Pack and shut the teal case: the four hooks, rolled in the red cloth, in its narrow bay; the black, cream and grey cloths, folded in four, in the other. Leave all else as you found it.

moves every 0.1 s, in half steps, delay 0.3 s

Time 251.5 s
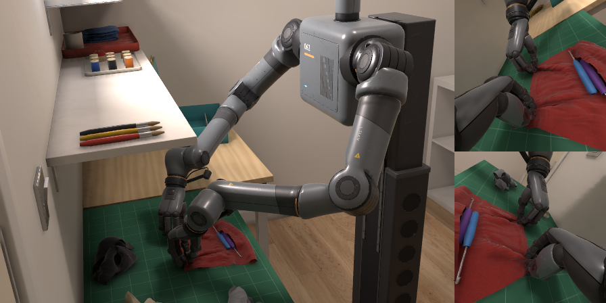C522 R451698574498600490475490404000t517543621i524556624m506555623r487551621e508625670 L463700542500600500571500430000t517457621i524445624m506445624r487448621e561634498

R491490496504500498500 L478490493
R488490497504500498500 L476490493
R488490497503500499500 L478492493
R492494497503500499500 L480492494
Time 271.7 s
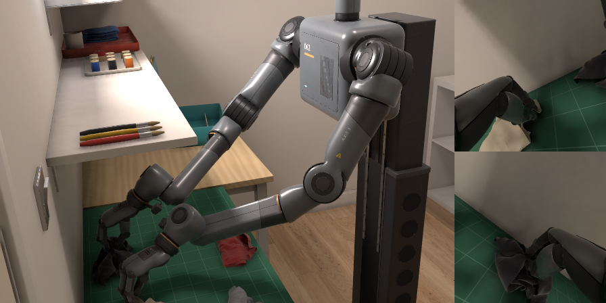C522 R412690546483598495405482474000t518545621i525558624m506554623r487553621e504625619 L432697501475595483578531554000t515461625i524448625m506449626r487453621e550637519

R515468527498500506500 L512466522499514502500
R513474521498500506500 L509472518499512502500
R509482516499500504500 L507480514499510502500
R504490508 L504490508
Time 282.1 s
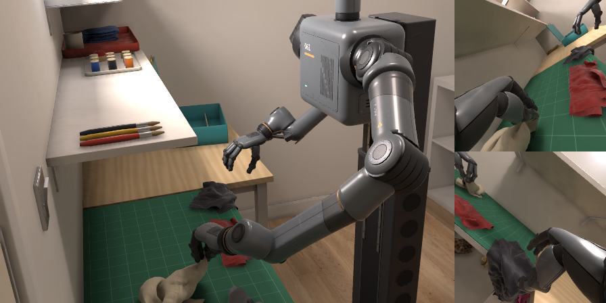C522 R499680645463592484416460464061t517508623i527585625m506585625r484585621e612605680 L476685524470590532561544434000t515460625i524449625m506449626r487453621e573605469

R481494413506498487500t500498500i500502500m500502500r500502500e413538550
R479494409506498487500t500494500i501506500m500506500r499506500e405552535
R479494406506498487500t500497500i500502500m500502500r500502500e403564512
R477494408507498486500t500494500i501505500m500506500r499506500
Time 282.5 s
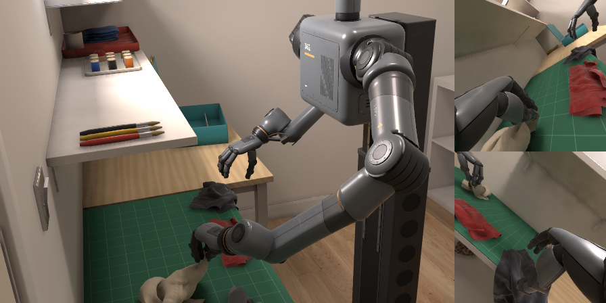C522 R496679630470594486414467462069t516504624i527589625m506589625r484589621e601609689 L476685524470590532561544434000t515460625i524449625m506449626r487453621e573605469

R478496411507498486500t501497500i500502500m500502500r500502500
R480498419506498487500t501494500i501506500m500506500r499506500
R480498426505498489500t500498500i500503500m500503500r500502500
R479498431504502491500t500497500i500503500m500504500r500504499
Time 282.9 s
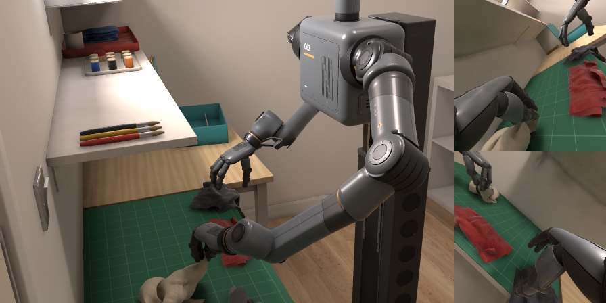C522 R492678609480597491411478460079t516499624i528594625m506594625r483594621e580623691 L476685524470590532561544434000t515460625i524449625m506449626r487453621e574605469

R478502435503506492500t500498500i500502500
R477508437503508492500e454538433
R476510436503508492500t500499500m500501500r500501500
R474512434503510492500m500501500
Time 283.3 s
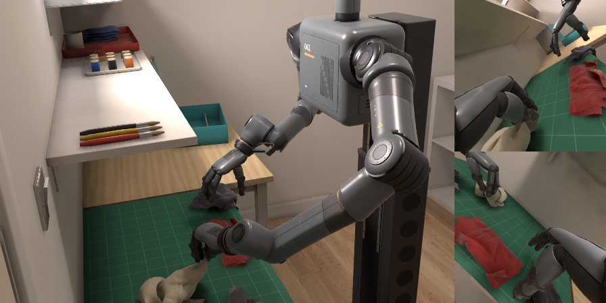C522 R487678592488599495410487459089t517494624i528599625m506599625r483599621e566637679 L476685524470590532561544434000t515460625i524449625m506449626r487453621e574605469

R475516437503510492500i500501500m500501500r500501500
R476518443503508492500m500501500
R478518449502508494500t500499500m500501500r500501500
R481518456502508494500m500501500e458504462
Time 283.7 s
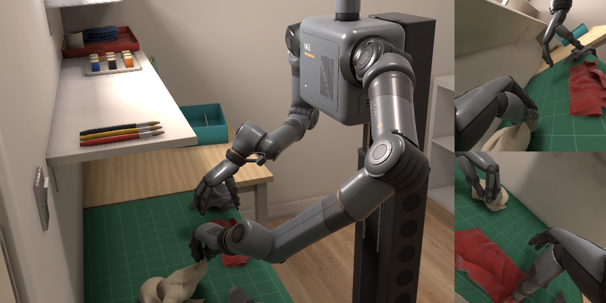C522 R482680578495600498406494465093t517492623i529601625m506601625r483601621e557645663 L476685524470590532561544434000t515460625i524449625m506449626r487453621e574605469

R483520464501506496500t500499500m500501500r500501500e448498477
R487520477501506496500m500501500e460498488
R492520487e474498492
R497520493500502500500e488498499
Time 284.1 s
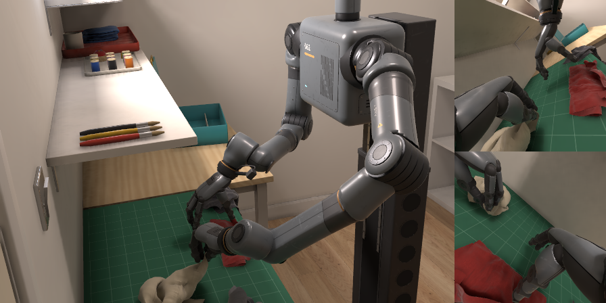C522 R478684566500600500404500471094t517491623i529602625m506602625r482602621e548648650 L476685524470590532561544434000t515460625i524449625m506449626r487453621e574605469

R501522498
R503524502499500502500
R503524502
R502520501501500503500
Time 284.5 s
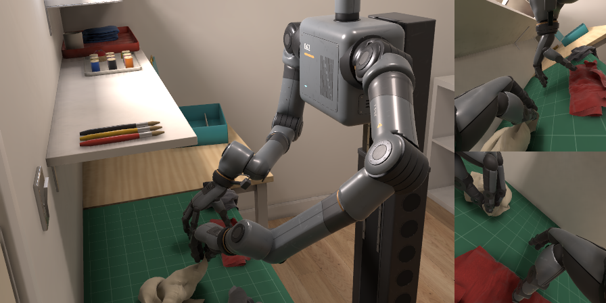C522 R476689562503600500403503474095t517491623i529602625m506603625r482603621e542647648 L476685524470590532561544434000t515460625i524449625m506449626r487453621e574605469

R502516501
hold
hold
hold
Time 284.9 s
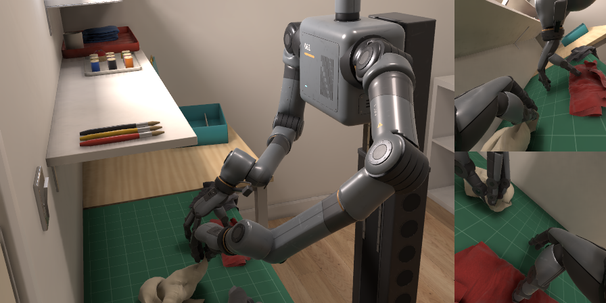C522 R476694562501600500403501474095t517491623i529602625m506603625r482603621e543647649 L476685524470590532561544434000t515460625i524449625m506449626r487453621e573605469

R506500502t500499500i500501500r500501500
R512500503m500501500
R518500505
R523500506r500501500
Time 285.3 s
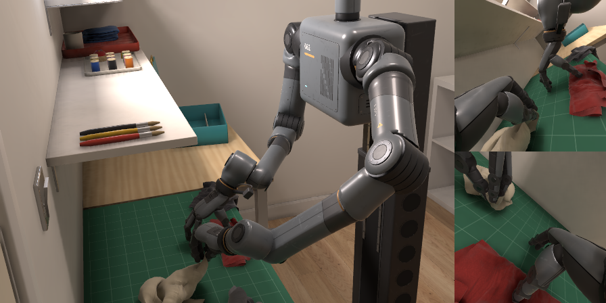C522 R476695562501600500403501474095t517491623i529602625m506603625r482603621e543647649 L476685524470590532561544434000t515460625i524449625m506449626r487453621e573605469

R523502506
R520502506499500497500t500499500i500502499m500501500
R520504506
R520504506500500500500
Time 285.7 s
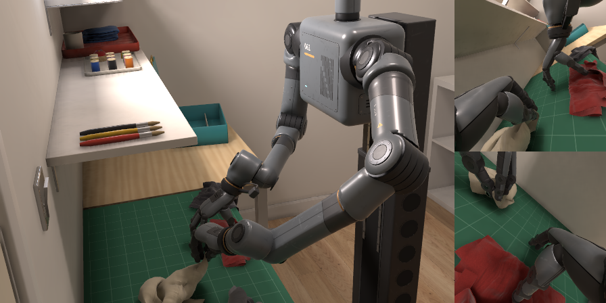C522 R481695563501600500403501474096t516490623i529602625m506604625r482604621e546647650 L476685524470590532561544434000t515460625i524449625m506449626r487453621e573605469

R518504505
R518506505i500505499m500501500r500501500
R514508504
R512508503499500502500
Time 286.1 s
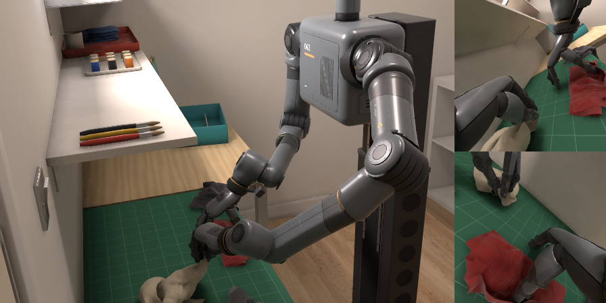C522 R485696565502600500403501474096t516489622i528600625m506604625r482604621e549647652 L476685524470590532561544434000t515460625i524449625m506449626r487453621e573605469

R512508503
R511506502501500503500
R506506502
R505506503
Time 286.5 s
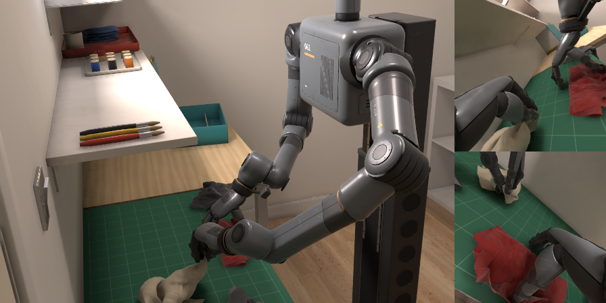C522 R488698566501600499403501474096t516489623i529604624m506605625r482605621e551647654 L476685524470590532561544434000t515460625i524449625m506449626r487453621e573605469

hold
hold
hold
Rt500502501i500497501m500497500r500497500
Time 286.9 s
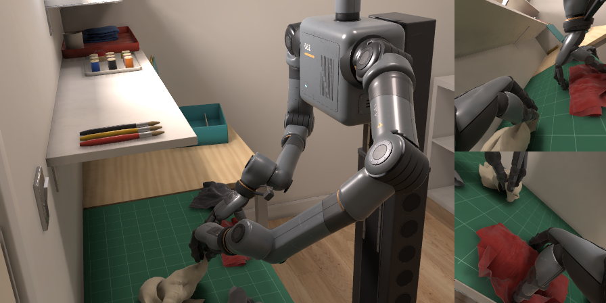C522 R490699566500600500403500474096t516489623i529604624m506605625r482605621e552647655 L476685524470590532561544434000t515460625i524449625m506449626r487453621e574605469

R498500499
Rt500505501i499495501m500496500r500495500
R498500499t500502501i500498501m500501500r501494500
R498500499499500502500t500505502i500497501m500499500
R498500499t500503500i500496500m500496500r500497500
R497500501i500497500m500492500r500495500
